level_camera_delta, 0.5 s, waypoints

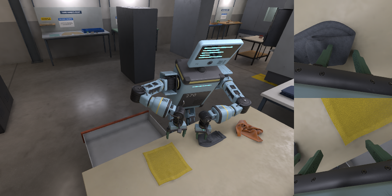R 222 822 775, 0 100 0, -98 0 -17, 110. L 441 902 837, 7 100 -1, -99 7 15, 52. Base. Camera 1756, 1 54 84, 100 -2 0

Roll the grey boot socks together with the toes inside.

R500500500500500500501 L500521500500499500500 B500500500
